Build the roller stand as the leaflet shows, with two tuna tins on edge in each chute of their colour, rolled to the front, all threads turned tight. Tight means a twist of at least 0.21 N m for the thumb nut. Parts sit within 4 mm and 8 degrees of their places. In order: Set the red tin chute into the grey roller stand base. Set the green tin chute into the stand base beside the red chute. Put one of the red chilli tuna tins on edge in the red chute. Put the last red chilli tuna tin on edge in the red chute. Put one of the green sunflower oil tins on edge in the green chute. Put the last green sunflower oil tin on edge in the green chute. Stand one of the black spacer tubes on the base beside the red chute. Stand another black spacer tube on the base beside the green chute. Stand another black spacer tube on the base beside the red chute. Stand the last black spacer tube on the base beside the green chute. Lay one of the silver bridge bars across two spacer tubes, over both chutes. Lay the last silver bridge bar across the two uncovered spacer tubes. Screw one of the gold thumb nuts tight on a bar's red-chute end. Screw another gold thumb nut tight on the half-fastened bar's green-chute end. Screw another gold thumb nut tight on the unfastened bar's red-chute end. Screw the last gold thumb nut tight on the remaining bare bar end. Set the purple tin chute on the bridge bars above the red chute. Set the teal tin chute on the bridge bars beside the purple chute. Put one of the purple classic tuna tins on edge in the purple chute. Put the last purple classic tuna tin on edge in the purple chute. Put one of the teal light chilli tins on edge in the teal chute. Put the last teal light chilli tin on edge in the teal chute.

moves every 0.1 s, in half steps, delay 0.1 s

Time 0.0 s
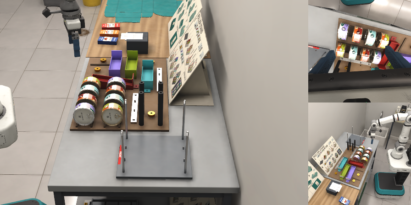C532 R418687637500600500469500595110e333602610

hold
R500494500
R500484500e500484500
R500468500e500466500
R500456500e500456500
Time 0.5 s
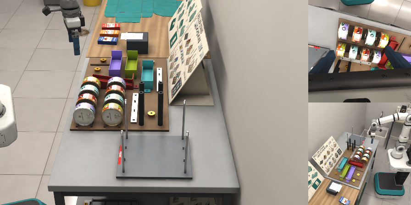C532 R418683637500600500469500595110e333599610

R500446500e498456498
R500448500e498458498
R500458500e500460500
R500462500e500460500
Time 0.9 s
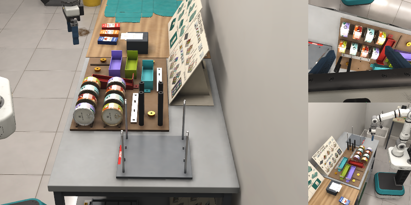C532 R418672637500600500469500595110e333590610

R500462500e500460500
R500460500e500460500
R500462500e500460500
R500472500e504460502
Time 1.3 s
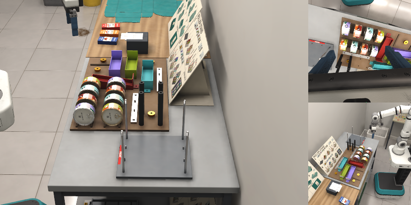C532 R418664637500600500469500595110e333581610

Re504476502
hold
hold
hold
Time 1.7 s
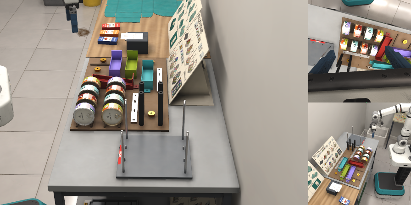C532 R418663637500600500469500595110e333578611

hold
B501500499
B505500490
B512500474
R504500500 B521499453
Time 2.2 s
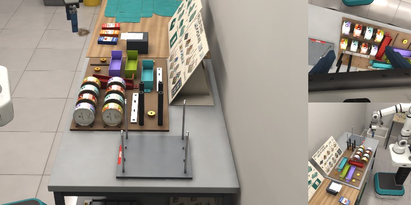C532 R419662636500600500470500595110e336578611

R506502498 B528499435
B532499422
R500500498 B533498414
B531497411
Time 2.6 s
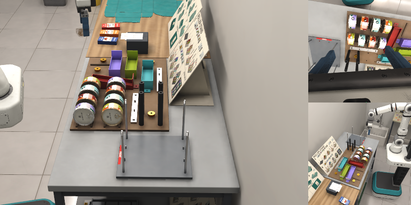C532 R434663625500600500482500598110e349578611

B525497419
B517496436
R496498502 B508494462
hold
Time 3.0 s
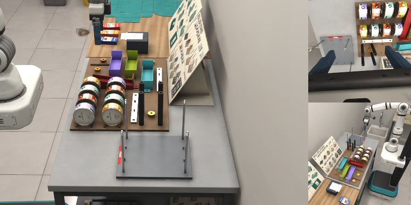C532 R446663610499600500499500600110e357578611

R496498502
hold
hold
hold
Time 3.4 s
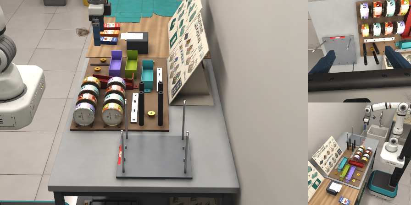C532 R445662609500600500500500600110e357578611

hold
hold
R499506508500492500460 B500500500
R499512516500482500460
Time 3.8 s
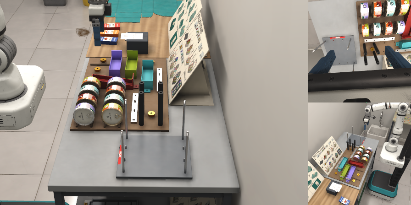C532 R446663609500600500500500600110e357578611

R498518526500472500460
R496520532500466500465
R494522532500462500500
R496524532500462500500
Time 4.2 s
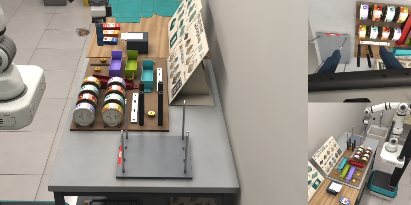C532 R445667615499600500478500598077e358578611

R496524534500462500500
R494524534500464500500
R494524534502464500500
R496524534502462500500
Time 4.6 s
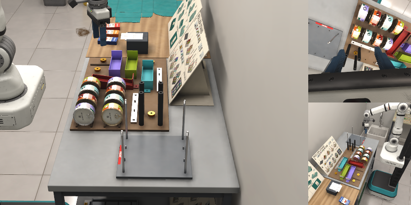C532 R444672622500600500451500587065e360578612

R496524532500462500500
R496522534500464500500
R496522534500464500500
R494524532500462500500
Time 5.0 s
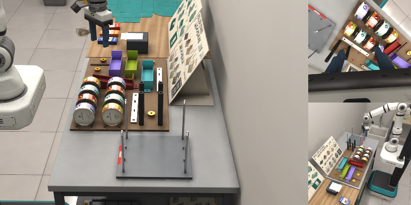C532 R443677630500600500429500570065e362578613

R496526532502462500500
R496526534502464500500
R496526534500464500500
R494526534500462500500
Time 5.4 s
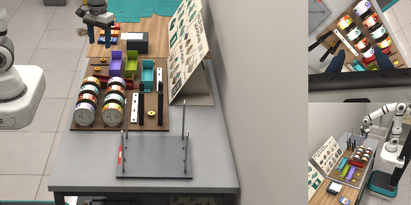C532 R442683637500600500412500547065e366579614

R494528534500462500500
R494528532500464500500
R496530532500464500500
R496530534502464500500
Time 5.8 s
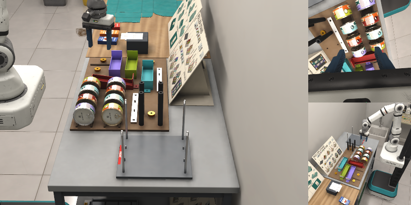C532 R441689644499600500402500521065e370579617

R496530534502462500500
R496532532500462500500
R494534532500464500500
R494534534500464500500
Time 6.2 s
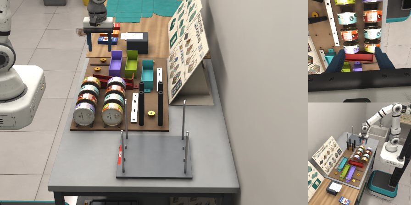C532 R440696652499600500400499492065e375581621

R496534534500462500500
R496534534502462500500
R496536532502464500500
R494536532500464500500
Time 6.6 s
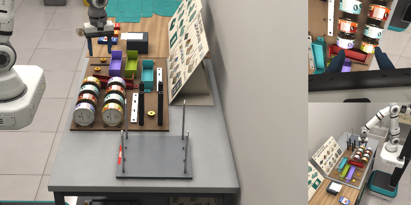C532 R439704659499600500406500465065e381583626

R494536534500462500500
R496538534500462500500
R496540532500464500500
R496540532502464500500
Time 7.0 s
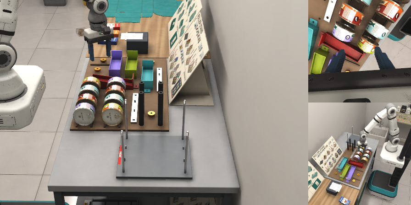C532 R438712666499600499420499440065e387586633

R494540534502462500500
R494540534500462500500
R496540534500464500500
R496540532502464500500
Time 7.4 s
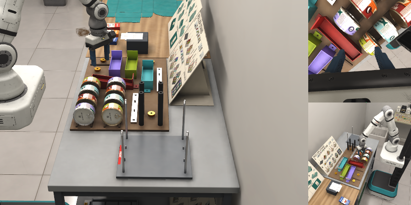C532 R437721674499600499440499420065e393590640

R494540532502464500500
R494538532500462500500
R496540534500462500500
R496540534500464500500
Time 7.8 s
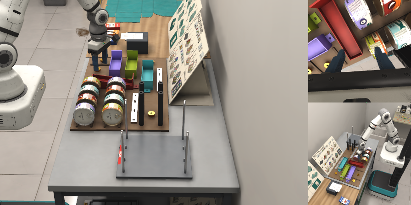C532 R436730681499600500465499406065e397596648

R494540532500464500500
R496536530502466500500
R496528524502474500500
R497520516500482500500
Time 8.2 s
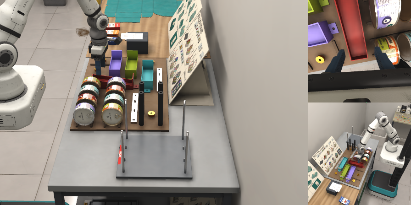C532 R435738688499600500490500400065e401601655

R499510508500490498500
hold
hold
hold
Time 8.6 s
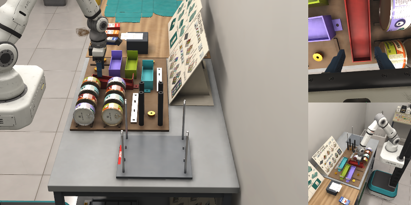C532 R435740689500600500497500400065e401602656

R518512499
R536524497
R548536495
R548544495502500502500
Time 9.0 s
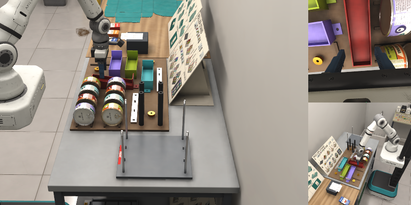C532 R440744689500600500497500400065e407606658

R530546496
R512542497
R502530500
R498516500
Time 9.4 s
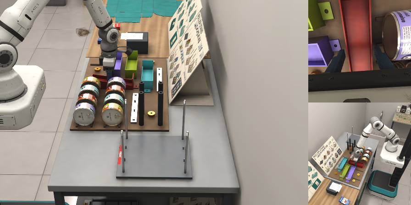C532 R445753688499600500497500400065e413613660

R498508500
R500502500
hold
R500498500500500500484
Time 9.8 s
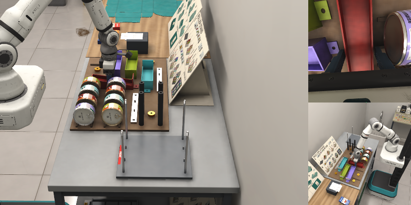C532 R445755689499600501497501400065e413614660

hold
hold
hold
hold
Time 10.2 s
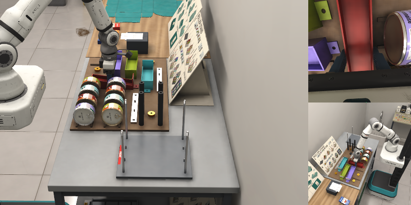C532 R445755689499600500497500400053e413614660

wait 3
R500472500
R500442498
R502414494500504500500
R503398490500508500500
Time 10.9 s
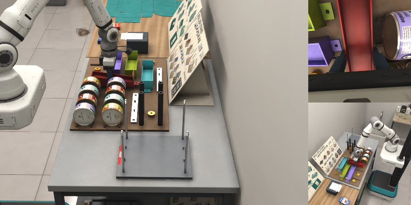C532 R445747688499600501496501400053e408607656

R511396479500518500500
R516406465498526500500
R519430457498532500500
R521452452500538500500
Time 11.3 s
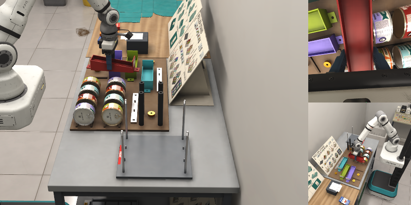C532 R448725683500600501481500402053e400596645

R523466452500540500500
R523468450498538500500
R521470450498538500500
R521472450500538500500
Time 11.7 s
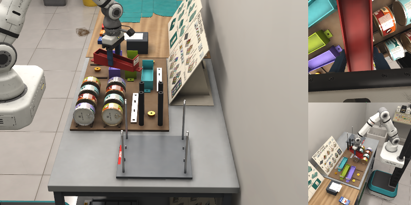C532 R453718672500600500453500412053e398592637

R523472450500538500500
R523470452500538500500
R521470452500538500500
R521470450500538500500
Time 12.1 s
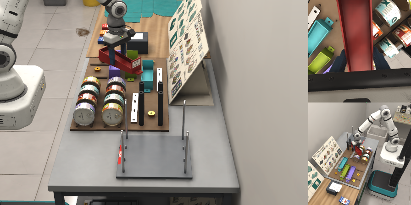C532 R458712661499600501430500429053e397590631

R521472450498538500500
R523474450498538500500
R521476450500538500500
R521478450500538500500
